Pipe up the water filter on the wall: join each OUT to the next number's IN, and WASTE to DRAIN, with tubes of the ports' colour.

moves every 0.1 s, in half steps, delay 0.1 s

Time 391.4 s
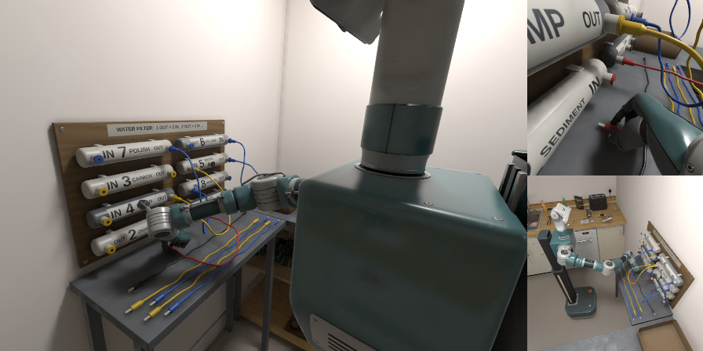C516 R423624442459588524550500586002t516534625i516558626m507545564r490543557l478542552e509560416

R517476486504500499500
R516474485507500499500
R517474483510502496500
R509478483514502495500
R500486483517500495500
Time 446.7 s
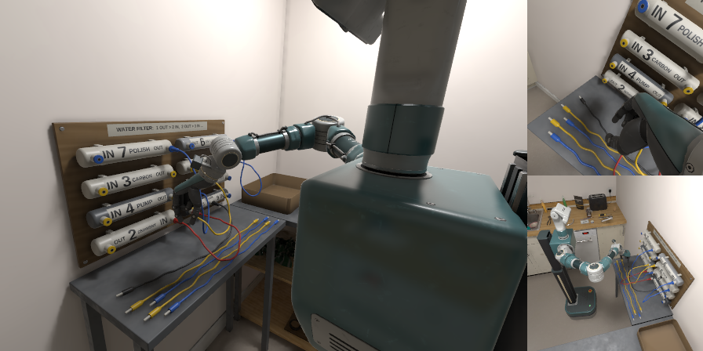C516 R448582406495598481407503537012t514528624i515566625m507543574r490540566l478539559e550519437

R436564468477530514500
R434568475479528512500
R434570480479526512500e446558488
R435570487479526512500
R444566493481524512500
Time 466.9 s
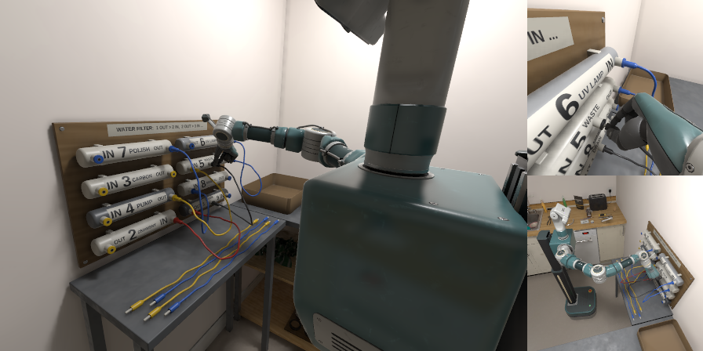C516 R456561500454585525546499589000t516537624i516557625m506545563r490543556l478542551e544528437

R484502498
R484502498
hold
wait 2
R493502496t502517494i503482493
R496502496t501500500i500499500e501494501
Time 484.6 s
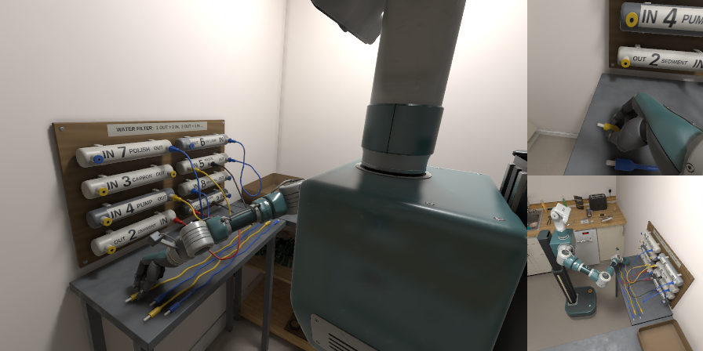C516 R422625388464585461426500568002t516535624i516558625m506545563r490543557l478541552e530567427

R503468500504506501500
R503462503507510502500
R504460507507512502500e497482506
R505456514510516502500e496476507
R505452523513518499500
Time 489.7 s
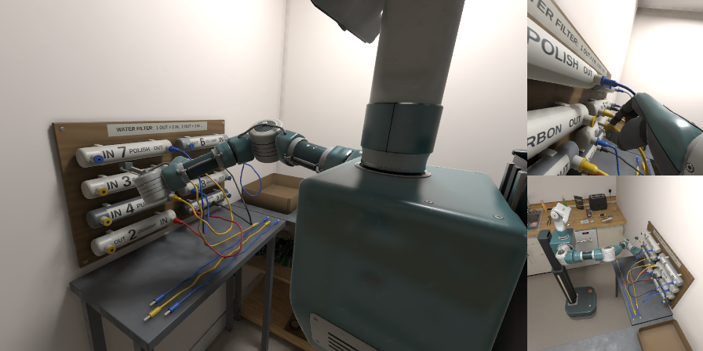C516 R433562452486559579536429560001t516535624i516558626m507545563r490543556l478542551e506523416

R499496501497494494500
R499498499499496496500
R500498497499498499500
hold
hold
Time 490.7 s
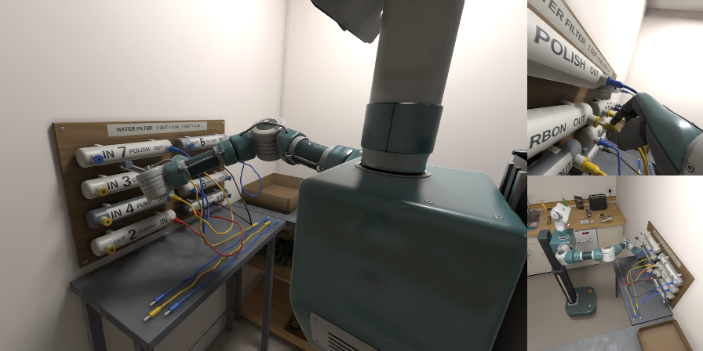C516 R431562453485561578533429562001t516535624i516558626m507545563r490543556l478542551e506523417

R497498497
R497496497
R499496496
hold
hold
R499498496
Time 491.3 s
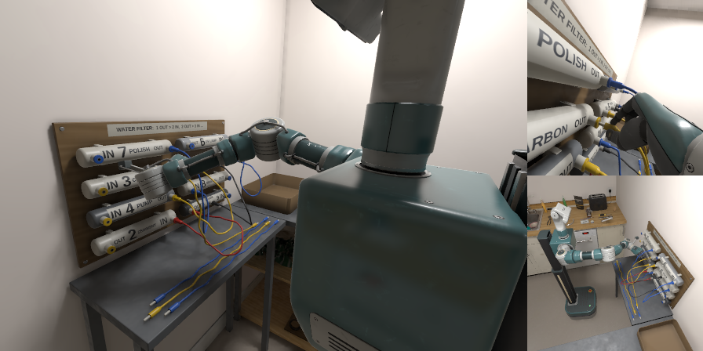C516 R431561453485561578533429562001t516535624i516558626m507545563r490543556l478542551e506523417

R496498496t499510497
R496498496i501490497
R494498497t499509497
R496498499t500511497i502489496
R494498500t500510497i502490496
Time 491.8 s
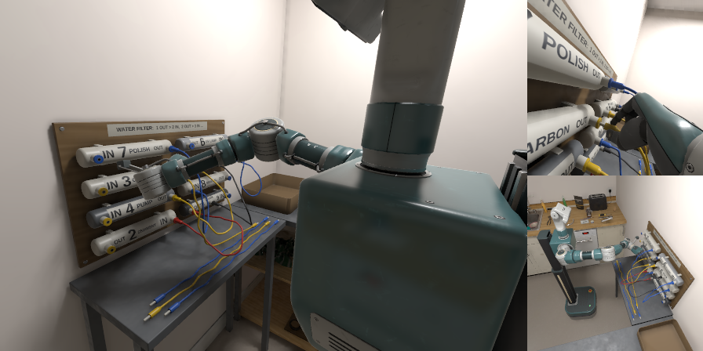C516 R430561453485561578533429562001t516535624i516559626m507545563r490543556l478542551e505523416

Rt501511497i502489496
R496500499t501513496i502488496
R497500500t502514495i502486495
Rt502516495i502485495
Rt502517494i503484494
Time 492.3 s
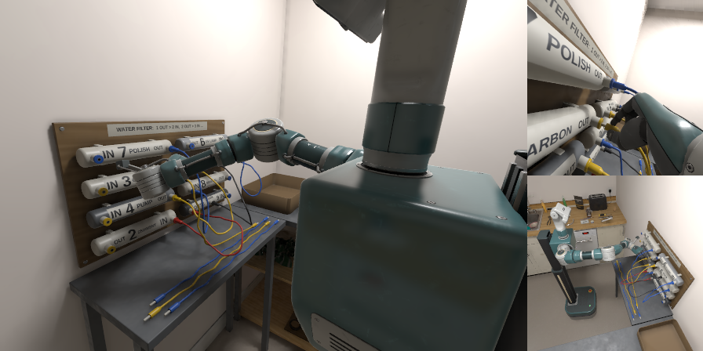C516 R430561453485561578533429562001t514536624i516558625m507545563r490543556l478542551e505524416

hold
Rt502515495i502485495
R497500497t502509497i501491497m500500501r500499501
Rt501507498i501492498m500500503r500499502l501499502
R497500494m500499504r500499503l501499503
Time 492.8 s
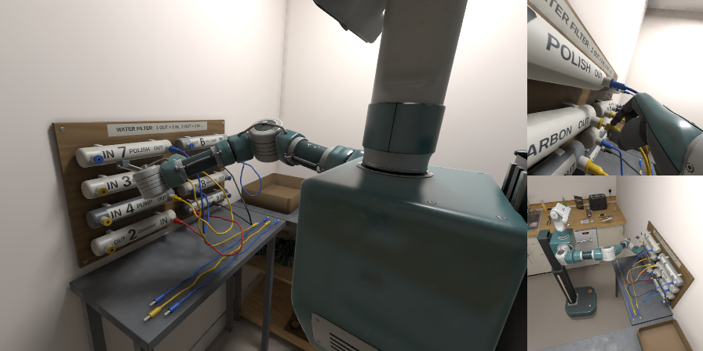C516 R430561453485561578533429562000t514536624i516558626m507545563r490543556l478542551e505524415

hold
Rt501508498m500500502r500499502
R499498499l501500501
R500498500m500500501
R500500500r500500501
hold
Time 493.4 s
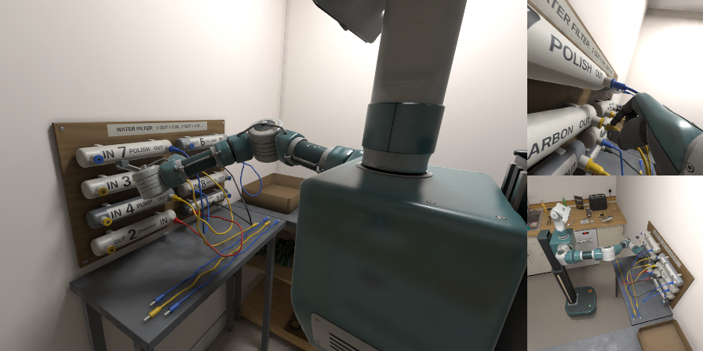C516 R429561453485561578533429562000t514536624i516558626m507544567r490541560l479540554e504524415

R499500499
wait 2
Rm500500501l500500501
R501500496t501503499i501496498m500500502r500500502l500500502
R507502496t501498500i500502499m500500505r500498503l500499504
R514504495t501495500i500504500m500500505r500499505l500499504
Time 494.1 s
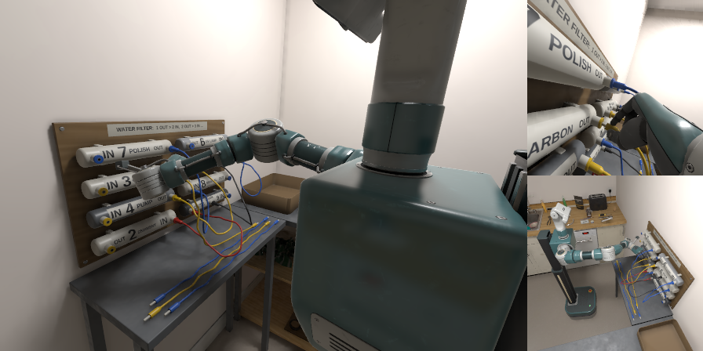C516 R429562453485561578533429562000t515536624i516558626m507544569r490541562l479540556e505524416

R524506491t500495500m500499503r500499503e511494509
R531508489i499503500m500500502r500500502
R523506492t500499500
hold
Ri500499500
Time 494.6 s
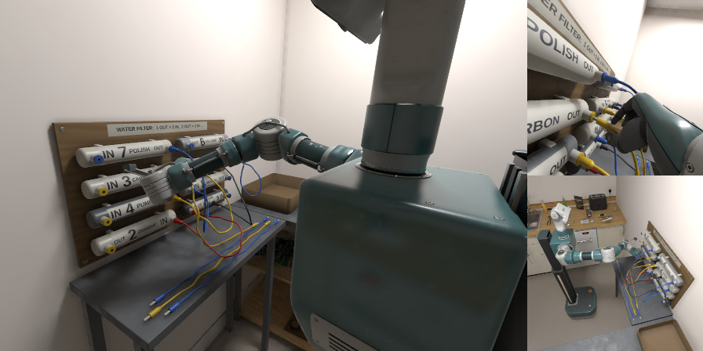C516 R435563451484561578533429562007t515531624i515563625m507544574r490540566l479539559e508523418

Ri500499500
hold
Rt500505500i501495500
hold
Rt500505500i501495500
Rt499505500i500495500
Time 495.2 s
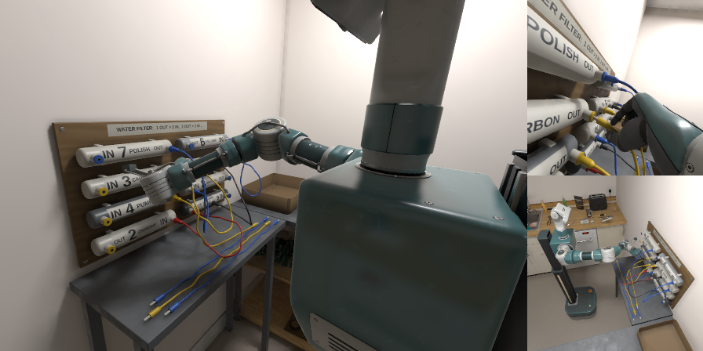C516 R434564451485561578533429562002t515534625i516558626m507544574r490540566l479539559e508523418

Rt500505500i500495500
Rt500506500i500500499
R500496497t500507499i500500499
R497496497t500509499
R494494500t501508499
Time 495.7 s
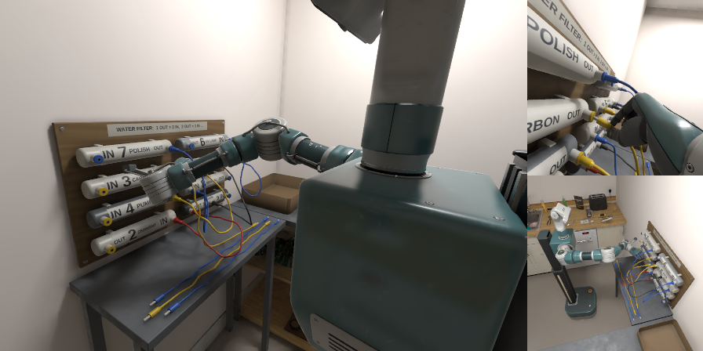C516 R435563451485561578533429562000t514538625i516558626m507544574r490540566l479539559e508523418

R492496500t501506499
R492498497t503512495i502486496m500500499r500500499l500500499
Rt505522490i505476490m500500497r500500497l500500497
Rt506530485i506469485l501500497
Rm500500497r500500497
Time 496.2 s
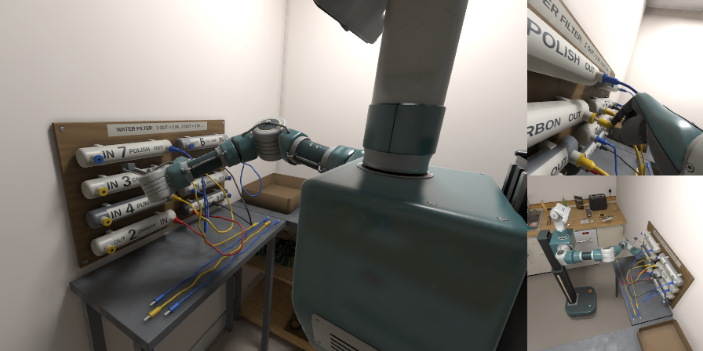C516 R434563452485561578533429562000t512541625i515559626m507544573r490540565l478539558e507523417

R496500499m500500497r500500497l501501498
Rm500500497l500500498
R492500497m500500497r500500497l500500498
R487500498m500500497r500500497l500500498
R484500498m500500497l500501498
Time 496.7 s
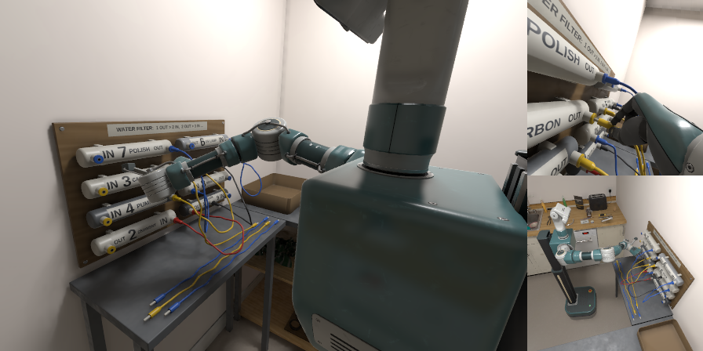C516 R434563452485561578533429562000t513541625i516558626m507544569r490540560l479540555e507523417

R487502498m500500497r500501498l500501498
R486502500m500500497l500501498
R484502501m500500497
R484502501m500501498r499501499l500501499
hold
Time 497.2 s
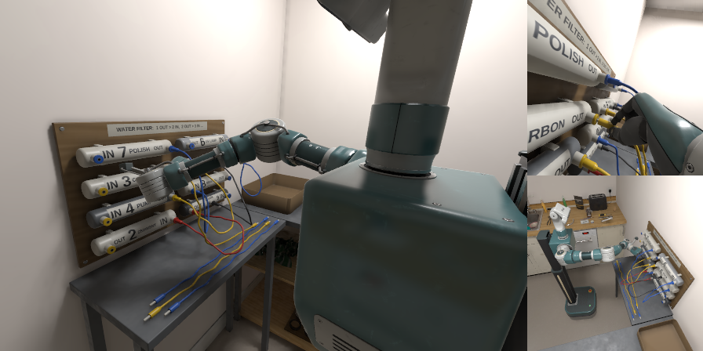C516 R432563452486561578533429562000t513541625i516559626m507544564r491541557l478541552e505524416

Rr500501499
Rr500502499
hold
R487502501
hold
R484502501
R483504503
R483504503
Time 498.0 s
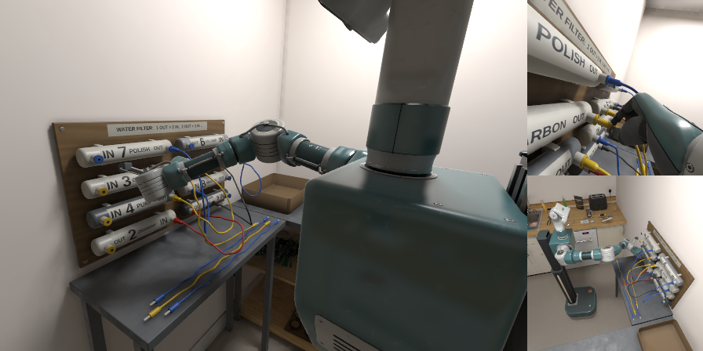C516 R432563452486561578534429561000t513542625i516559626m507545563r490543556l478542551e505524416

R482506504
R483506505
R486504503
hold
hold
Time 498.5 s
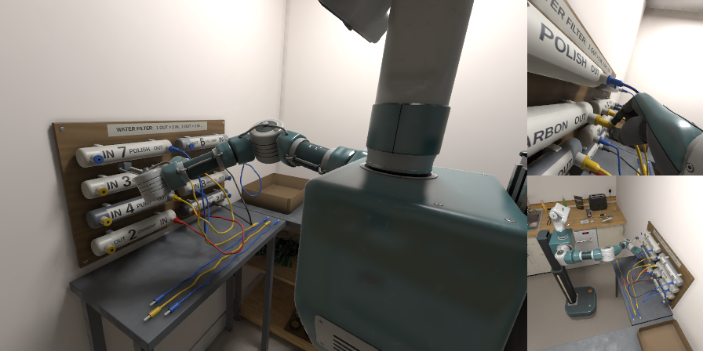C516 R431563452486561578534429561000t513542624i516559626m507545563r490543556l478542551e504525416

hold
R492502500t505527487i505472487
R496502499t504513494i503484493m500498503r500500503l500500502
R499500499t503495499i501500498m499499508r500496505l501498506
R501498496t502487500i499506500m499499507r500497508l501498505
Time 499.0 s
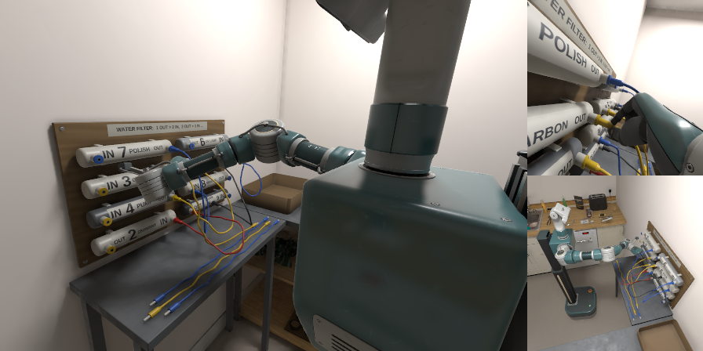C516 R431563452485561578533429562000t513541624i516559626m507544565r490543558l478542552e505524416

R506492486t502486500i499507500l500499503
R509486475500498500500i499506500m500500502r500500504l500500502
R498478469496494496500t500496500m500500502e500478494
R478478468492490491500t500500501i500501500m500500502r500500502l500500502
R452484474489484488500i500499500m500500502
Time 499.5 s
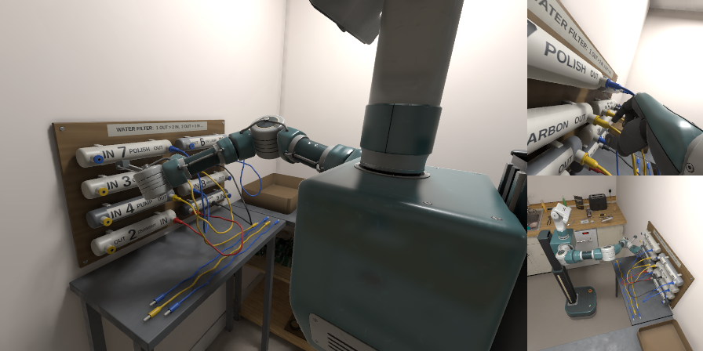C516 R431560448484563576529429565013t515527624i515567625m506544572r490540565l478540558e506521416

R437496478485478487500t500501500m500500502
R445504472483474488500
R467510465480470491500l501499501e507488504
R487514460479468495500e525488520
R502516456479468498500e535494530
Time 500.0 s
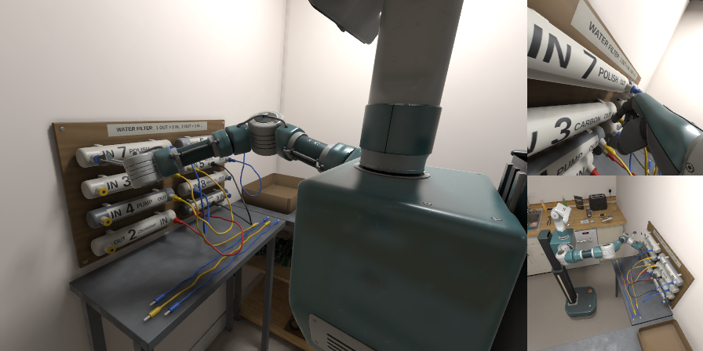C516 R418561441475575561507439579011t515528624i515566625m506543574r490540566l479539559e504519414

R512524452479468501500e539500535
R518526449479468501500
R521530447479468501500
R524534447479468501500
R528538445477468500500
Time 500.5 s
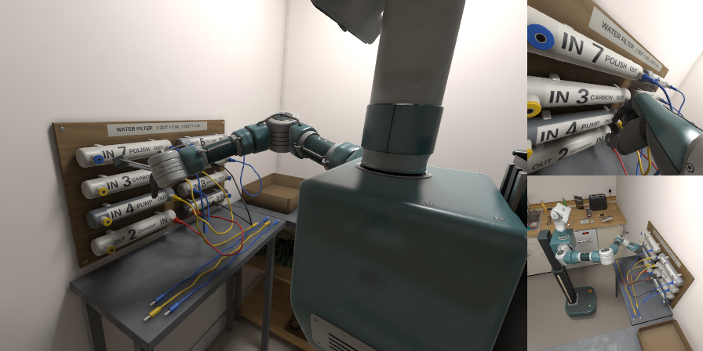C516 R422569425459585532480457588011t515528624i515566625m506544574r490540566l479539560e518519425

R531540445477468500500e546514531
R532544444479468501500e542516526
R532548441479468501500
R532554441479468498500
R532558441479468498500
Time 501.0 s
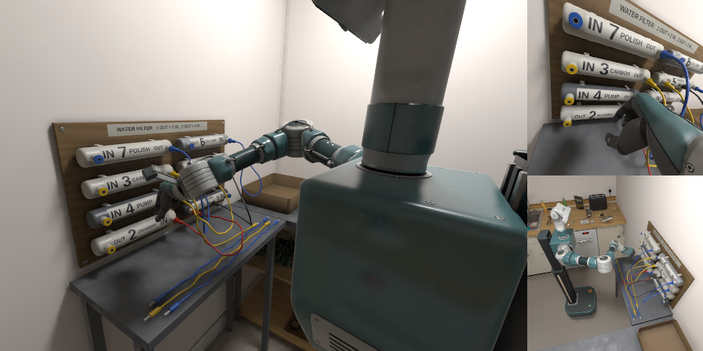C516 R429582410454589502454474585011t515528624i515566625m506544574r490540566l479539560e529525432

R534560440480468500500e539534521
R534562440480468500500e536534518
R534564440480468497500e529536513
R532564441479468495500e528536512
R529562444482468495500e522534509
